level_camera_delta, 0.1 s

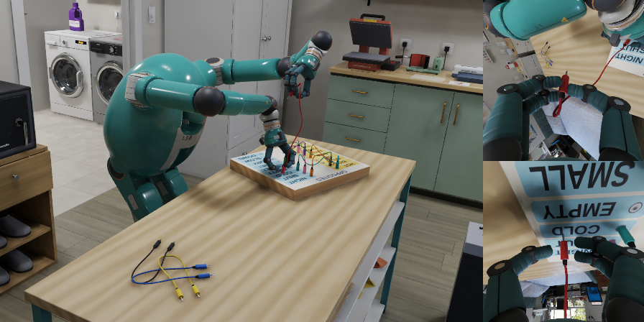R 181 635 1615, 28 90 -34, 77 0 64, 29, tips 0 -24 130, 12 22 130, -12 22 130. L 191 355 1599, -43 67 -60, 58 72 39, 3, tips 0 13 130, 12 -10 131, -12 -5 130. Base. Camera 705, 2 35 94, 100 -6 0

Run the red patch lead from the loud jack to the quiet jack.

R497498503509500508499t500499500i500500500m500500500 L499498500500500500497t500495498i500511493m500501499 B500500500
